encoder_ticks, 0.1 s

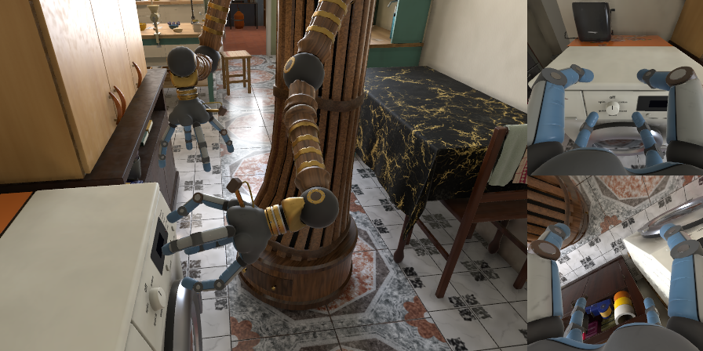R joints 63 18 -96 110 22 -100 67, 518 -59 854, 5 13 -99, 88 -47 -2, 195, tips 0 -110 179, 109 0 179, 0 109 179, -109 0 179. L joints -14 35 71 56 42 -81 29, 850 254 881, 68 -68 -26, -36 -63 68, 110, tips 0 65 179, 64 0 179, 0 -64 179, -65 0 179. Torso joints 498. Camera 1174 709 1373, -68 -52 -52, -61 79 0
2770,2248,955,3305,2303,905,2816,195,0,-110,179,109,0,179,0,109,179,-109,0,179,1885,2447,2858,2683,2523,1121,2373,110,0,65,179,64,0,179,0,-64,179,-65,0,179,498

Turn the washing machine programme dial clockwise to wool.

2762,2249,964,3309,2305,898,2817,195,0,-110,179,109,0,179,0,109,179,-109,0,179,1880,2446,2857,2694,2525,1118,2382,110,0,65,179,64,0,179,0,-65,179,-65,0,179,473
